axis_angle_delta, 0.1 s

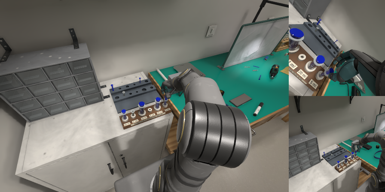R 412 -178 109, 5 -4 -100, 100 -1 5, 28, tips 12 19 105, 20 59 105, 6 60 105. Base. Head -24 46. Camera 12 126 603, 63 -28 -72, -41 -91 0

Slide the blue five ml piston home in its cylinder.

position: 1.4 -0.2 0.3; rotation: 0.68 0.73 0.00 2.9; gripper: 2.8; thumb: 0.0 0.0 0.0; index: 0.0 0.0 0.0; middle: 0.0 0.0 0.0
